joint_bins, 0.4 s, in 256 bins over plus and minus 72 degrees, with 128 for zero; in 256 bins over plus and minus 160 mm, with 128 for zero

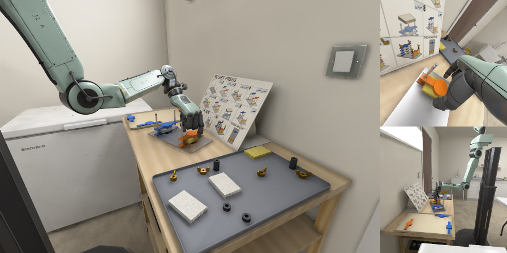R joints -23 10 92 -38 -100 85, 554 65 60, 0 0 -100, 35 -94 0, 46, tips 20 12 149, 20 101 150, 8 53 83, -14 50 73. Torso joints 791. Base. Camera 247 -593 373, 39 84 -37, 90 -42 -2

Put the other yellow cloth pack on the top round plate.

135 129 150 129 124 96 107 128 128 128 128 128 128 128 127 131 128 127 131 128 128 128 128
